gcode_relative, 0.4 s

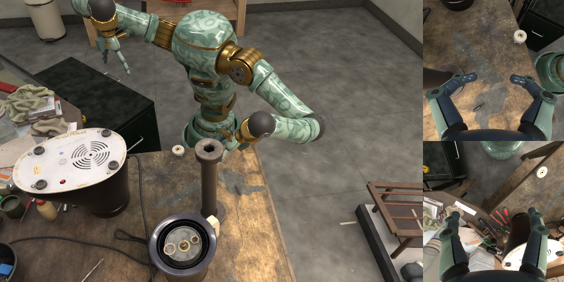R 352 -102 267, 0 0 -100, 0 100 0, 83, tips 0 -50 96, 0 49 97. L 346 246 123, 29 -60 -75, -90 -43 0, 37, tips 0 24 84, 0 -23 85. Camera 819 583 776, -56 -41 -72, -60 80 1

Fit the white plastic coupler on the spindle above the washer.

T1 G91 G1 X0.4 Y0.2 Z0.5
T2 G91 G1 X-9.6 Y-87.6 Z-26.0 A-0.2 B-0.2 C-10.3 S36.9
